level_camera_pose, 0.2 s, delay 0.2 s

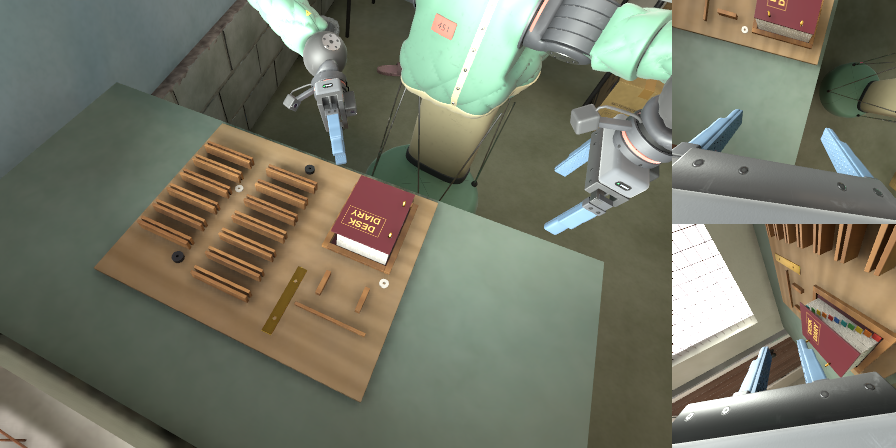R 19 532 489, 14 32 -94, 15 93 34, 37. L 352 457 341, -22 97 10, 41 0 91, 110. Base. Camera 1530, 2 85 53, 100 -2 0
R505633372514532406515593534037 L588614335478597510541500591110 B500500500

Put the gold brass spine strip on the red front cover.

R500629363498544410536584540037 L589614335478597510541500591110
